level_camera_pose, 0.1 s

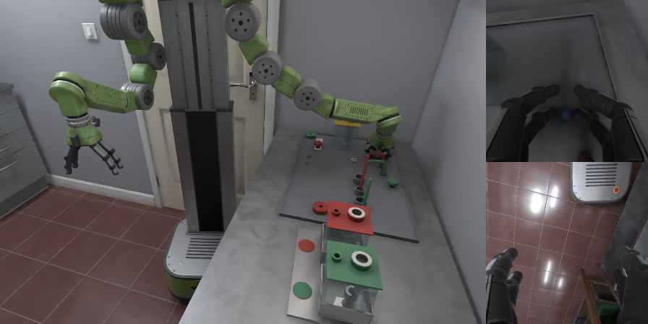R -476 482 772, 0 100 0, 100 0 -4, 126, tips 18 -74 147, 18 74 147, -18 74 147, -18 -74 147. L 581 621 1093, 24 85 47, 89 0 -46, 17, tips 19 16 147, 18 -17 147, -18 -21 147, -18 17 147. Base. Camera 1454, -1 52 86, 100 1 0
R381621443500600500600500496126t500500500i500500500m500500500r500500500 L645655523524585547589500454017t500500500i500500500m500500500r500500500 B500500500

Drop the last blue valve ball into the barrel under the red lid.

R381620443500600500600500496126 L645656523524585547589500454008t500495500i500505500m500507499r500495500
